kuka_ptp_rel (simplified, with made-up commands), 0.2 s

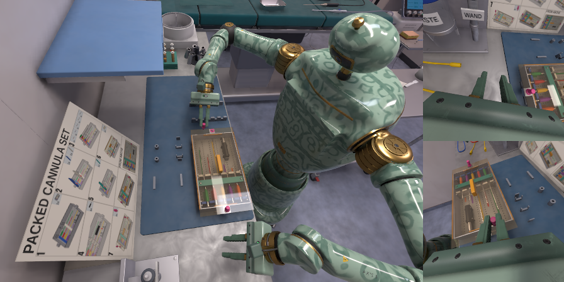R joints 94 65 -88 120 -88 46 -37, 492 -145 110, 27 73 -64, 94 -33 1, 12. L joints 96 72 -85 113 92 -56 -147, 580 293 120, 61 -33 -72, -47 -88 1, 28. Torso joints 255. Base. Camera 698 327 727, -27 -51 -82, -93 36 9

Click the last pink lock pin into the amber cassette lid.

R: PTP_REL {A1 -0.39, A2 2.75, A3 0.08, A4 5.05, A5 -1.38, A6 -0.25, A7 1.82}
R: GRIP(0.0)
